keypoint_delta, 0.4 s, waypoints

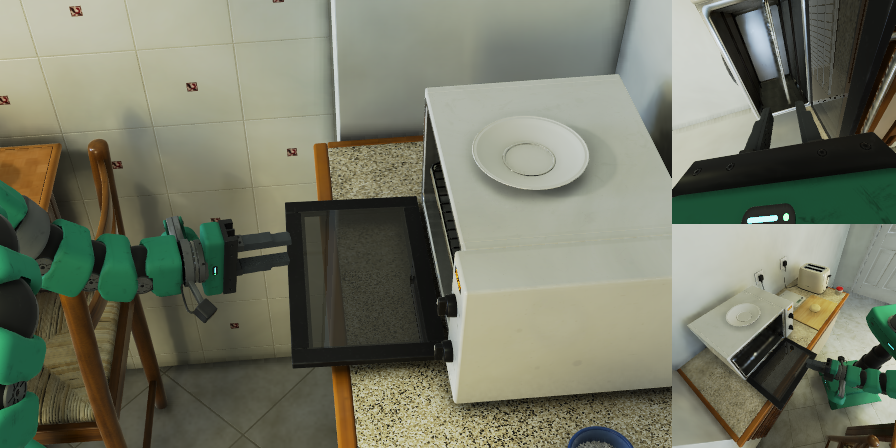R -118 988 961, 95 14 29, -14 99 -3, 32. Camera 1132, -3 70 72, 100 4 0

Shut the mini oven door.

R462592497499500500500500499
